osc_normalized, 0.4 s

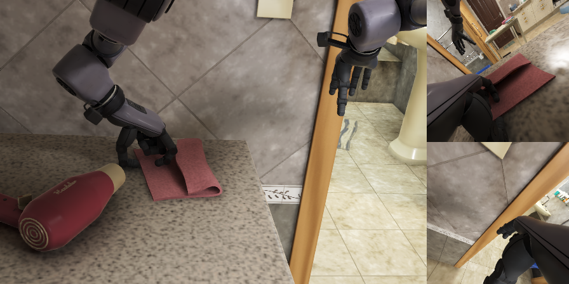R 620 57 106, 0 0 -100, 100 0 0, 96, tips 15 -12 123, 26 105 124, 5 106 125, -16 106 122, -40 102 103. L 413 416 -1, 3 -7 -100, -42 91 -8, 16, tips 15 -24 108, 23 -68 109, 5 -44 74, -11 -40 66, -27 -38 60. Camera -462 206 506, 89 9 -44, 14 -99 8

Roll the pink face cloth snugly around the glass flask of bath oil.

[0.000, 0.000, 0.000, 0.000, 0.000, 0.000, -1.00, 0.000, 0.000, 0.000, 0.000, 0.000, 0.000, 0.000, 0.000, 0.000, 0.000, 0.000, 0.000, 0.000, 0.000, 0.000, 0.000, 0.000, 0.000, 0.000, 0.000, 0.000, 0.83, 0.002, -0.027, -0.007, -0.003, 0.043, 0.003, 0.000, 0.000, 0.000, 0.000, 0.000, 0.000, 0.000, 0.000, 0.000]
